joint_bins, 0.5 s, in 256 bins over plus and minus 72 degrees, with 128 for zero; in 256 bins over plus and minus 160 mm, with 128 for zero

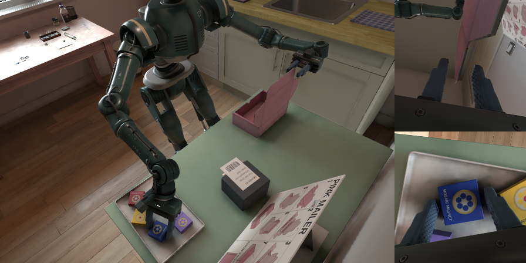R joints 66 53 -70 53 52 -73 74, 561 -585 23, 14 -43 -89, -94 -34 1, 63. L joints 51 36 -36 69 137 -76 104, 552 138 232, 0 -100 -1, 100 0 -2, 32. Torso joints 358. Base. Camera 915 -695 783, -53 46 -71, 70 71 -7

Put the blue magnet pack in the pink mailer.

129 128 125 128 130 129 129 107 128 128 128 127 128 128 128 1 129 128 128 128
